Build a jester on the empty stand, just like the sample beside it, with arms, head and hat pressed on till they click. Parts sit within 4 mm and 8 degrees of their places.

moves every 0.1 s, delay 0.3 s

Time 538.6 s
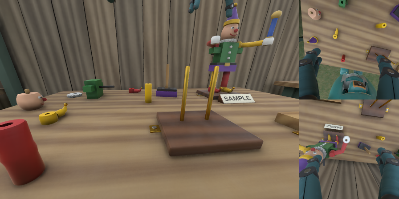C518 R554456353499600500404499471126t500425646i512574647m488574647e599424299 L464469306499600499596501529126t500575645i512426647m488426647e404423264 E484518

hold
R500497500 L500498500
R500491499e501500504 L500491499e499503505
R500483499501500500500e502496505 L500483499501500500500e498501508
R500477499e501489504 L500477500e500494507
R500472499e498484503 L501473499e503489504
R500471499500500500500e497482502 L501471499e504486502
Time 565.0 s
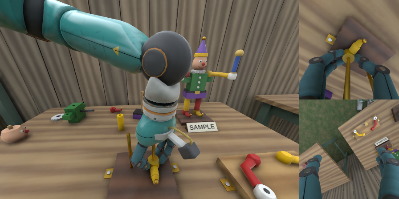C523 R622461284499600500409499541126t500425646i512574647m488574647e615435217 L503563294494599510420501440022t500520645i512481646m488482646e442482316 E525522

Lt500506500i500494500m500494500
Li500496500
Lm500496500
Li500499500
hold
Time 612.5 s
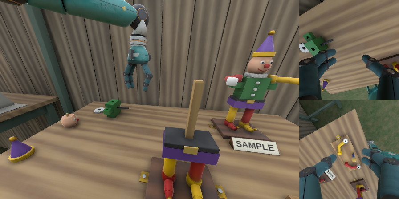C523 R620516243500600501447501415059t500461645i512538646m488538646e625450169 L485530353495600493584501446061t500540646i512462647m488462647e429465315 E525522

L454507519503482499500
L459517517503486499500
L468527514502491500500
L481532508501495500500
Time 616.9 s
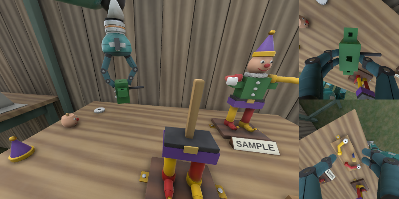C523 R620516243500600501447501415059t500461645i512538646m488538646e625449169 L476522338499600500594501535038t500528645i512473647m488473647e408458308 E525522

L528471466499478500500e522484503
L528469466500478500500
L528470465500478500500
L528470465500478499500
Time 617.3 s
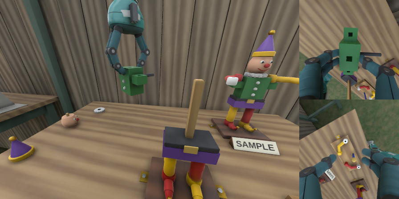C523 R620516243500600501447500415059t500461645i512538646m488538646e625449169 L488509323499600500577501563038t500528645i512473647m488473647e416451309 E525522

L528470466500478500500
L528470466499478500500
L528469466499479500500
L528472466500481500500e531474489
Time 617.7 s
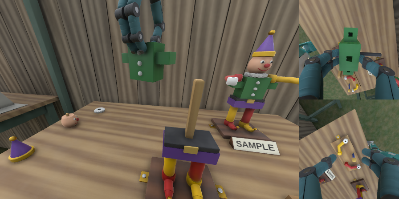C523 R620516243500600501447501415059t500461645i512538646m488538646e625449169 L501496309499600501553500585038t500528645i512473647m488473647e427443310 E525522

L526486468500485499500
L523502472500490499500
L514516483500494500500
L506521493
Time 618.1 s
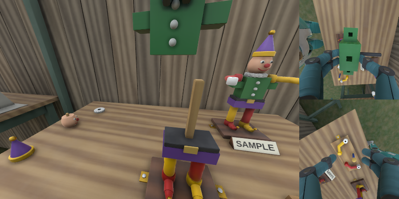C523 R620516243500600501447501415059t500461645i512538646m488538646e625449169 L513483294499600500525500597038t500528645i512473647m488473647e441433307 E525522

L501515499
hold
hold
hold
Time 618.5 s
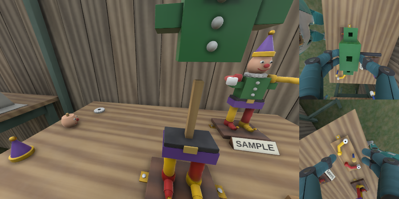C523 R620517243500600501447500415059t500461645i512538646m488538646e625449169 L520488286499600501515499599038t500528645i512473647m488473647e449432306 E525522

L500504500498500500500
L500508500497500500500
R500500500 L499508500
L499506500
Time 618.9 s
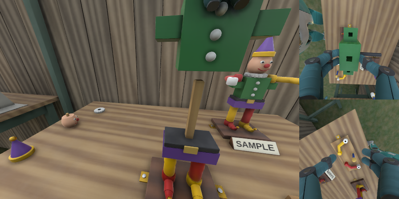C523 R620516243500600501447501415059t500461645i512538646m488538646e625449169 L520489286499600501515499599038t500528645i512473647m488473647e449432307 E525522

L500505500
L500506500
L500507500
L500509500
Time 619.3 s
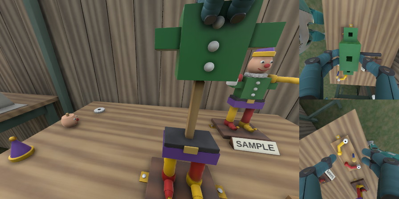C523 R620516243500600501447501415059t500461645i512538646m488538646e625449169 L520492286499600498515502599038t500528645i512473647m488473647e448434308 E525522

L500509500
hold
hold
hold
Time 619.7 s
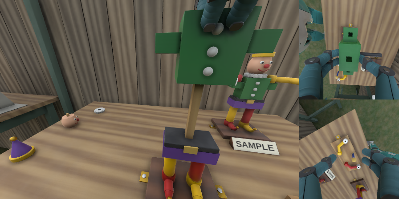C523 R620516243500600501447501415059t500461645i512538646m488538646e625450169 L520494286500600499515501599037t500527644i512473646m488473646e448435308 E525522

L499503502497501501500
L498498504495501501500
L499498504496500500500
hold
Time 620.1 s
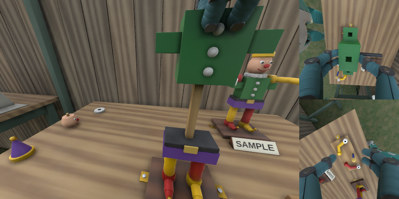C523 R620517243500600501447500415059t500461645i512538646m488538646e625450169 L520494286500600498515502599037t500527644i512472646m488472646e449435308 E525522

hold
hold
L501495499501500500500
L501491499502500500500
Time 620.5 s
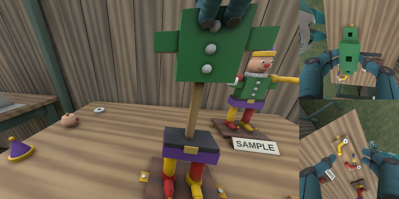C523 R620516243500600501447501415059t500461645i512538646m488538646e625449169 L519493287499600494516506599038t500527644i512472646m488472647e447436309 E525522

L500492499502500500500
L500497499
hold
hold
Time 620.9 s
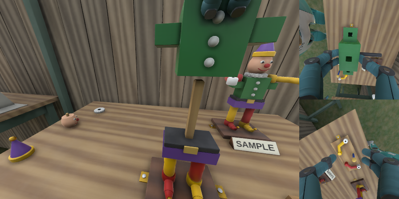C523 R620516243500600501447501415059t500461645i512538646m488538646e625449169 L520491287500600496516504599038t500527644i512472646m488472647e448435308 E525522

L501494501
L501489502
L500491502
L500497501
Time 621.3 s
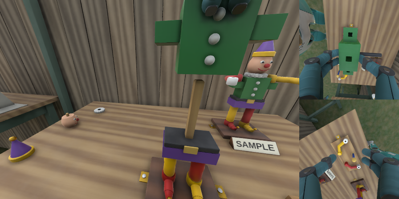C523 R620516243500600501447501415059t500461645i512538646m488538646e625449169 L520490287499600496515504599038t500527644i512472646m488472647e448434308 E525522

hold
hold
L500495500500500501500
L499491500
L500493500
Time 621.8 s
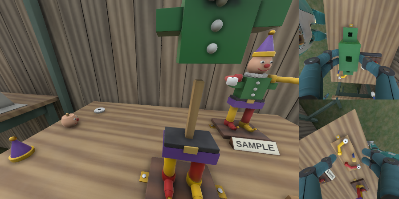C523 R620516243500600501447501415059t500461645i512538646m488538646e625449169 L520487287499600496516504599038t500527644i512472646m488472647e448433307 E525522

hold
hold
L500501500501501500500
L499502500
